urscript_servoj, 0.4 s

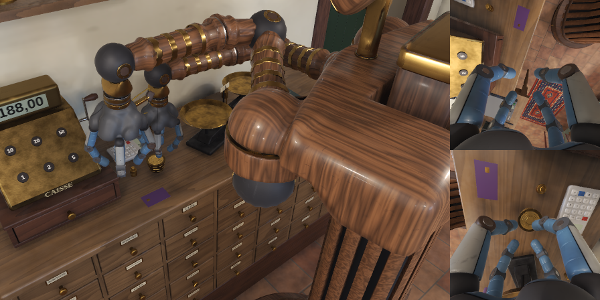R joints 21 81 -89 101 79 -90 127, 645 44 103, 5 3 -100, 68 -73 2, 47, tips 0 -34 179, 33 0 179, 0 33 179, -33 0 179. L joints -58 103 73 138 -104 -89 -29, 482 303 298, 12 2 -99, -60 -79 -9, 59, tips 0 40 179, 39 0 179, 0 -39 179, -39 0 178. Torso joints 367. Base. Camera -232 742 973, 50 -60 -62, -75 -66 2
servoj([0.3669, 1.4198, -1.5601, 1.7573, 1.3701, -1.5733, 2.2100]) # right
rq_move(194) # right
set_thumb([0.000, -0.034, 0.179]) # right
set_index([0.033, 0.000, 0.179]) # right
set_middle([0.000, 0.033, 0.179]) # right
set_ring([-0.033, 0.000, 0.179]) # right
servoj([-1.0103, 1.7941, 1.2811, 2.4011, -1.8151, -1.5575, -0.5082]) # left
rq_move(178) # left
set_thumb([0.000, 0.040, 0.179]) # left
set_index([0.039, 0.000, 0.179]) # left
set_middle([0.000, -0.039, 0.179]) # left
set_ring([-0.039, 0.000, 0.178]) # left
set_torso([0.367])
set_base([0.000, 0.000, 0.0000])

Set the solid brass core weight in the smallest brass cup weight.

servoj([0.5311, 1.4531, -1.5387, 2.1360, 1.2406, -1.5482, 2.4156]) # right
rq_move(165) # right
set_thumb([0.000, -0.045, 0.179]) # right
set_index([0.045, 0.000, 0.179]) # right
set_middle([0.000, 0.045, 0.179]) # right
set_ring([-0.045, 0.000, 0.179]) # right
servoj([-1.0099, 1.7945, 1.2804, 2.3991, -1.8160, -1.5580, -0.5069]) # left
set_ring([-0.038, 0.000, 0.178]) # left
set_torso([0.366])
